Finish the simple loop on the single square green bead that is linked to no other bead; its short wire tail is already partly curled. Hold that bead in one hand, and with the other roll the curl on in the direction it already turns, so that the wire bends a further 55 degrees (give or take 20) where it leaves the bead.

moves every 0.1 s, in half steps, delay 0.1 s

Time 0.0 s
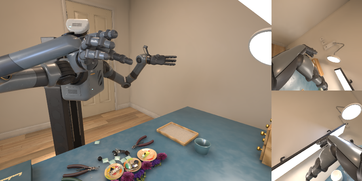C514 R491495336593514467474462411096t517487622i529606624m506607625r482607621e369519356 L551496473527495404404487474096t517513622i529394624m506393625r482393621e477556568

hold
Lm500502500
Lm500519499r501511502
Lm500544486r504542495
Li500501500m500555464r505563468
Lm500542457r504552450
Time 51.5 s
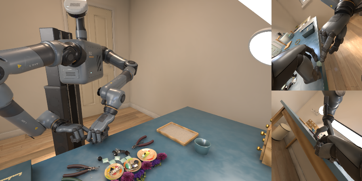C514 R439596389550582473581444483000t536577595i529609621m506540565r487538560e391506347 L460590384500600499557501582006t518470607i525440608m506456570r487459562e492516486

R503498499i499492502
R503494499i499494501
R502490496
R500488496i500498500
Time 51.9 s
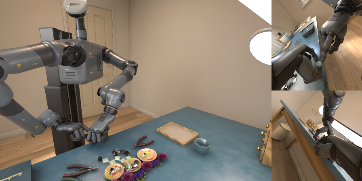C514 R439595389549582473582445482000t536577595i529603622m506540565r487538560e391505347 L460590384500600499557501582006t518470607i525441608m506456570r487459562e492516486

R494486495i500501500
R488488492i500503500
R487492494i501505499
R491496496i501505499
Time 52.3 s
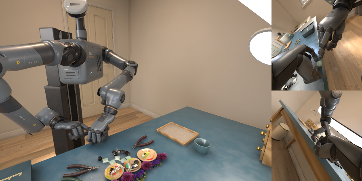C514 R437592388549583473582445482000t536577595i529605622m506540565r487538560e391502346 L460590384500600500558501582006t518470607i525441608m506456570r487459562e492516486

R495498497
Ri500502499
hold
hold
hold
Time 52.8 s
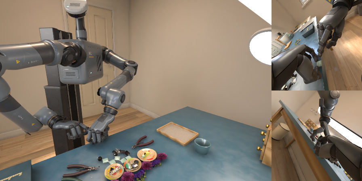C514 R436592388549583473582445482000t536577595i529609621m506540565r487538560e391501346 L460590384500600500558501582006t518470607i525441608m506456570r487459562e492516486

R500498500494500504500 L501508503
R499496497486498507500 L501504503
R497494496475496510500 L501500503500498500500
R496490494470496512500 L501498503500494500500
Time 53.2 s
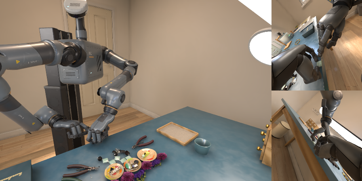C514 R436591387547582467584447486000t536577595i529610621m506540565r487538560e391501346 L460590384500600500557500582006t517470607i525441609m506456570r487459562e492516486

R497488496467496513500 L501498503501486498500
R497488496465494514500 L501500503500478500500
R498490495465494514500 L498500504500472500500
R500490496466496515500 L499500502500472500500
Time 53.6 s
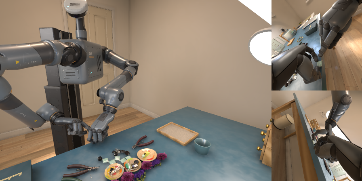C514 R435589385540576449589454502000t536577595i529610621m506540565r487538560e390501346 L460590385500600500547500588006t517470608i525441609m506456570r487459562e493515488

R500490496466496515500 L499500502500476500500e501510512
R500490496467494513500 L499502502500480500500
R502490496465494513500 L499504502498488499500
R502490496465496514500 L500504500
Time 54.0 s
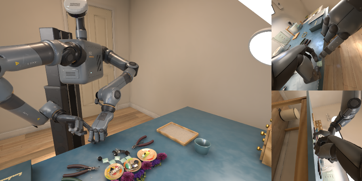C514 R435586384535565432593466516000t536577595i529610620m506540565r487538560e390503347 L460590385500600500531500595005t517470608i525441609m506456570r487459562e493518490

R503490495466496515500 L500506500500498500500
R504490495467496513500 L500510500
R504492495465494513500 L500512500
R504492495465494514500
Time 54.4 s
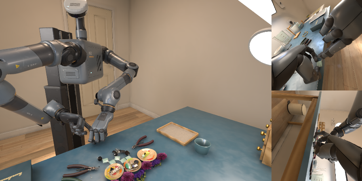C514 R436583383531549418595482526000t536577595i529610620m506540565r487538560e389506348 L460590385500600500530500596006t517471607i525441608m506456570r487459562e493519491

R506492496466496515500e505522504 L501512503
R507494494467496513500
R509494495466496515500
R509494495467496513500
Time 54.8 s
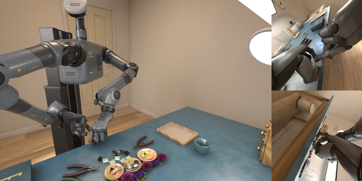C514 R437581381530529409595499532000t536577595i529610620m506540565r487538560e389510349 L460590385500600500530500596006t517471607i525441608m506456570r487459562e493519491

R506496496473496511500
R504498497481496509500
R503498499491498505500
hold
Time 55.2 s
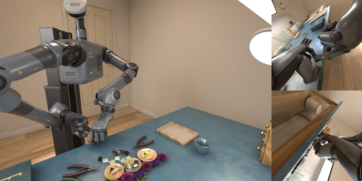C514 R438580381531515406594512533000t536577595i529610620m506540565r487538560e389514350 L460590385500600500530500596006t517471607i525441608m506456570r487459562e493519491

hold
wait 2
R499508502506502487500
R498516504512506475500e477524516
R498522504516506470500e465526523
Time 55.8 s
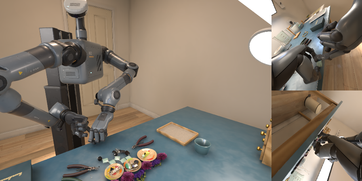C514 R438581381531516406594506532000t536577595i529610620m506540565r487538560e387516351 L460590385500600500530500596006t517471607i525441608m506456570r487459562e493519491

R498524504517506468500e465528528
R498524504514506469500e469530528
R501522503513504473500e471528528
R504518502508502484500e477518520
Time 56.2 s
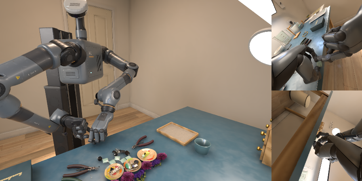C514 R438585382531519407595483528000t536577595i529610620m506540565r487538560e381521356 L460590385500600500530500596006t517471607i525441608m506456570r487459562e493519491

R502512501e484508515
R500508500e487502509
R501508498502500501500e488500507
hold
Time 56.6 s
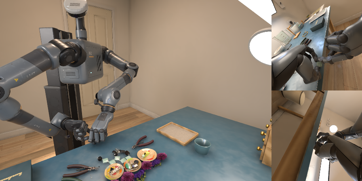C514 R438588382531520407593476526000t536577595i529610620m506540565r487538560e377524359 L460590385500600500530500596006t517471607i525441608m506456570r487459562e493519491

hold
hold
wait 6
R500502500i500500501
R498504499
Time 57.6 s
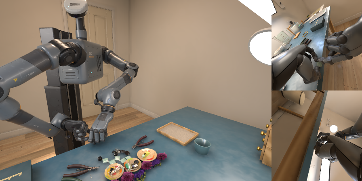C514 R438588382531521407593475526000t536577595i530610621m506540565r487538560e376524360 L460590385500600500530500596006t517471607i525441608m506456570r487459562e493519491

R498506499
R498508499i500501500
Ri500501499
hold
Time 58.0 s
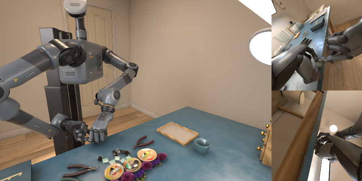C514 R438589382531520407593474526000t536577595i530612621m506540565r487538560e376524360 L460590385500600500530500596006t517471607i525441608m506456570r487459562e493519491

hold
Ri500499500
Ri500498501
Ri500497501
hold
hold
Ri500497501
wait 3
R498508499
